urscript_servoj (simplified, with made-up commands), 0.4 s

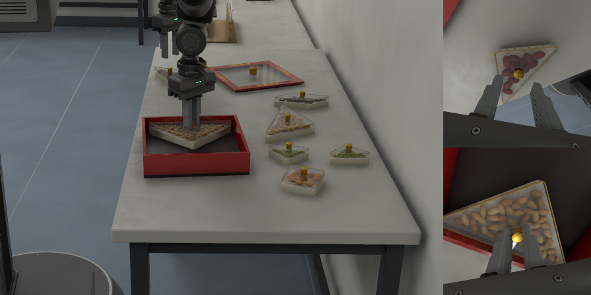R joints 96 28 -125 113 -58 -7 44, 452 -224 57, 0 0 -100, -81 -59 0, 15. L joints 100 35 -124 119 -61 -6 -57, 441 259 92, 0 0 -100, -72 -69 0, 38. Torso joints 788. Base. Camera 273 -1822 691, 14 90 -40, 99 -15 2
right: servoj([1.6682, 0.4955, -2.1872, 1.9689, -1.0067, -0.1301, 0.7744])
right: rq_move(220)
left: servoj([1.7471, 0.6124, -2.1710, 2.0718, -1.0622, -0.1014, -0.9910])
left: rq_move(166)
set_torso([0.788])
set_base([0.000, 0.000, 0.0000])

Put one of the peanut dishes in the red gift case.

right: servoj([1.6275, 0.5097, -2.1391, 1.9581, -1.0442, -0.1489, 0.7607])
right: rq_move(234)
left: servoj([1.7439, 0.6124, -2.1721, 2.0699, -1.0603, -0.1040, -0.9929])
set_torso([0.789])
